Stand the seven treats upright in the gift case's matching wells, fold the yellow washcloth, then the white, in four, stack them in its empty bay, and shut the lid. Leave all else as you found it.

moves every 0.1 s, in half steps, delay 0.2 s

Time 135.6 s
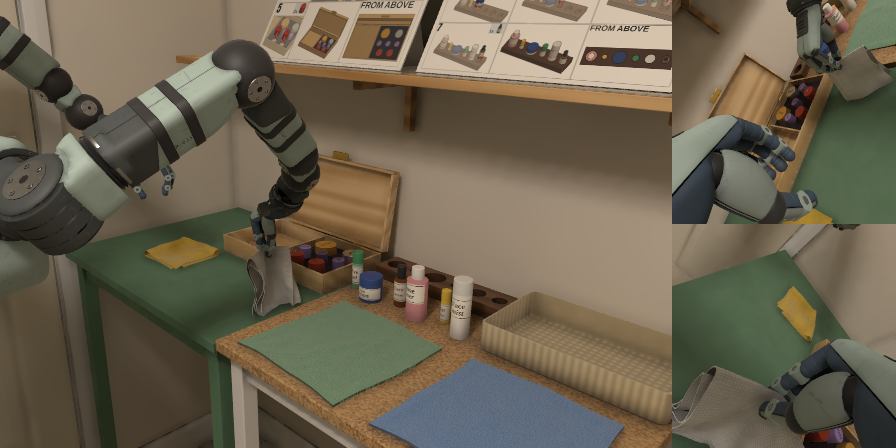C519 R464613534500600500433500574000t512530605i517543606m504542606r489539602e466520465 L406587552510599503405510472031t513483604i517439605m503439605r489439602e330493524

R461546538
R466542535
R468536531
R471534526
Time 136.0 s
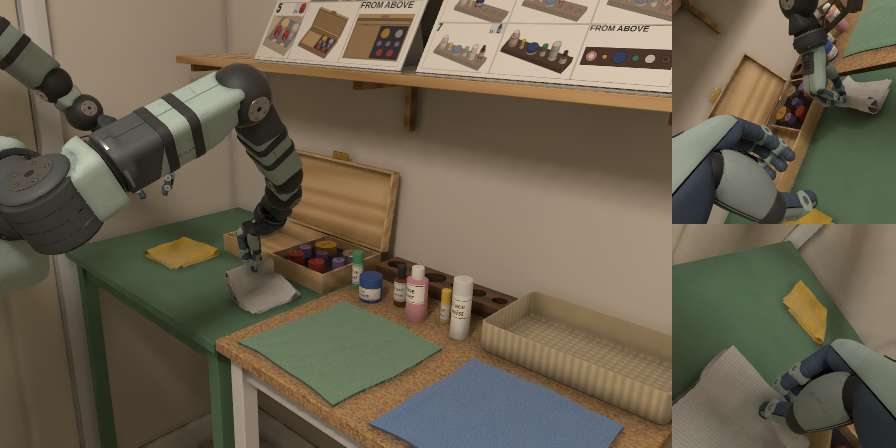C519 R456624543500600500433500574000t512530605i517543606m504542606r489539602e464529475 L406587552510599503405510472031t513483604i517439605m503439605r489439602e330492523

R474530526
R479524519
R486514512
hold
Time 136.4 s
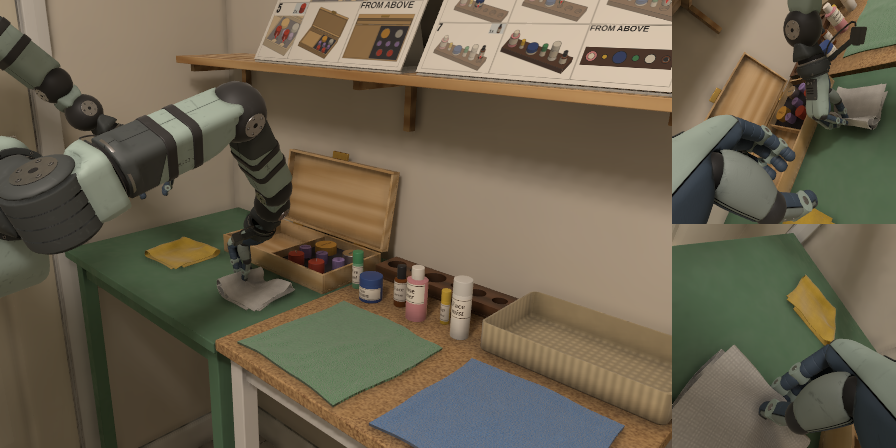C519 R450632549500600500432500574000t512530605i517543606m504542606r489539602e461535482 L406587552510599503405510472031t513483604i517439605m503439605r489439602e330493523

hold
hold
hold
R500498497
hold
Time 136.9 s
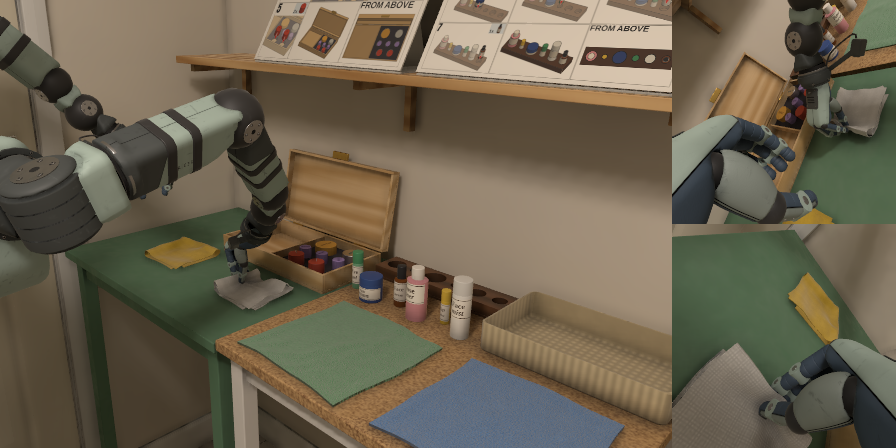C519 R448634551500600500433500574000t512530605i517543606m504542606r489539602e460537483 L406587552510599503405510472031t513483604i517439605m503439605r489439602e330492523

R500498497
hold
R500498497
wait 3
R498496499t502512495i500495498m499499498r500503500
Rt501500498i500507500m499509500r499512501
R498494499t500490499i500516500m500513499r500519500
Rt500487500i500518500m500516500r499518500
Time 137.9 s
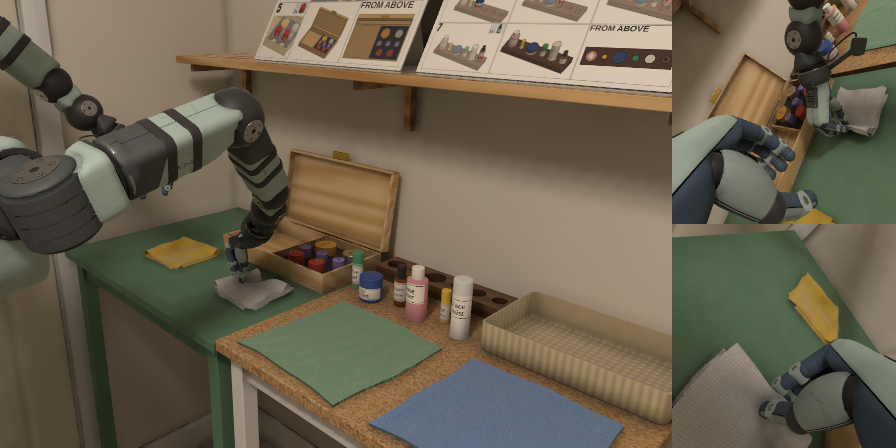C519 R449633551500600500433500574000t512531605i517543606m503543605r489540602e460537483 L406587552510599503405510472031t513483604i517439605m503439605r489439602e330493523

R500494497t500487501m500512500r501511499
R500488497t500493501i500506500r501506499
R500480497t500498500r501503500
R498466499
